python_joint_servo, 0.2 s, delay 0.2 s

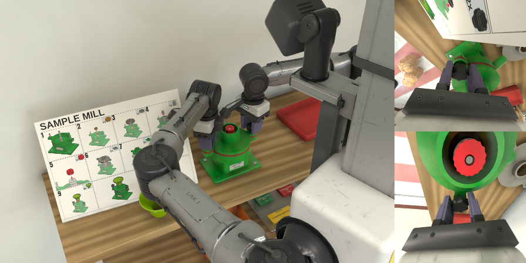R joints 84 51 -89 107 85 -87 -32, 505 -256 132, 0 0 -100, 100 -4 0, 31. L joints 84 -3 -88 66 84 -89 97, 554 -109 131, 0 0 -100, 47 -88 0, 31. Torso joints 340. Base. Camera -194 603 1026, 57 -52 -64, -70 -72 -5
right.servo_j([1.463, 0.899, -1.552, 1.873, 1.485, -1.526, -0.560])
right.gripper.move(0.031)
left.servo_j([1.468, -0.051, -1.542, 1.159, 1.464, -1.560, 1.696])
left.gripper.move(0.031)
torso.move(0.340)
base.move(0.000, 0.000, 0.000)

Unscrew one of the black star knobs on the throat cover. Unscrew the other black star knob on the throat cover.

right.gripper.move(0.046)
left.servo_j([1.468, -0.053, -1.541, 1.154, 1.463, -1.560, 1.695])
left.gripper.move(0.046)
